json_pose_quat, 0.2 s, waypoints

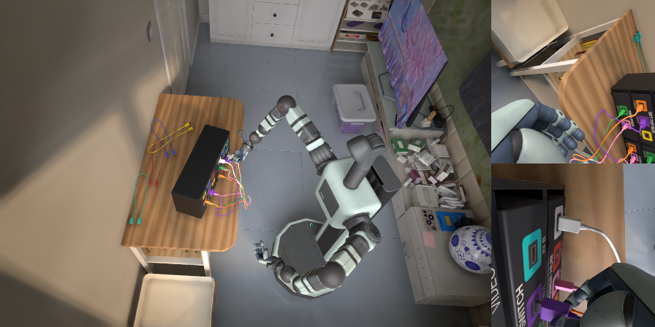R 456 -474 112, 97 21 -15, -16 4 -99, 2, tips 14 29 104, 14 49 106, 6 38 52, -9 36 47. L 467 62 188, 3 -100 8, -50 5 87, 24, tips 12 -21 104, 18 -58 106, 3 -57 105, -10 -58 102. Base. Camera 759 517 1658, -21 -51 -83, -95 30 5
{"right": {"position": [0.456, -0.474, 0.112], "rotation": [0.521, -0.572, 0.496, -0.394], "gripper": 0.002, "thumb": [0.014, 0.029, 0.104], "index": [0.014, 0.049, 0.106], "middle": [0.006, 0.038, 0.052], "ring": [-0.009, 0.036, 0.047]}, "left": {"position": [0.467, 0.062, 0.188], "rotation": [0.707, 0.659, -0.163, 0.200], "gripper": 0.024, "thumb": [0.012, -0.021, 0.104], "index": [0.018, -0.058, 0.106], "middle": [0.003, -0.057, 0.105], "ring": [-0.010, -0.058, 0.102]}, "base": [0.000, 0.000, 0.000]}

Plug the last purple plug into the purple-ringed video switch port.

{"right": {"position": [0.460, -0.477, 0.114], "rotation": [0.524, -0.570, 0.497, -0.392], "gripper": 0.001, "thumb": [0.015, 0.044, 0.099], "index": [0.016, 0.033, 0.100]}, "left": {"position": [0.467, 0.061, 0.187], "thumb": [0.013, -0.021, 0.105], "index": [0.018, -0.058, 0.105], "middle": [0.004, -0.057, 0.105]}}
